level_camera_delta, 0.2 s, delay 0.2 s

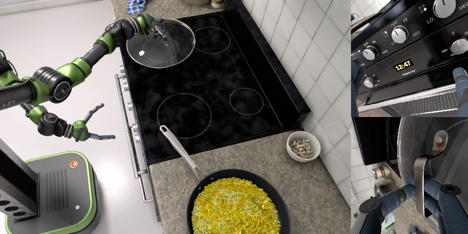R -52 882 1056, 68 57 46, -47 82 -33, 0, tips 0 3 139, 12 4 145, -12 4 145. L -300 1091 691, 88 8 46, 33 61 -72, 126, tips 0 75 145, 12 -73 147, -12 -74 146. Camera 1901, 0 84 55, 100 -1 0

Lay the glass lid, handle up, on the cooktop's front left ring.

R500536500500500500500t500512493i500483491m500483491 L500538500500500500500t500500500i500500500m500500500
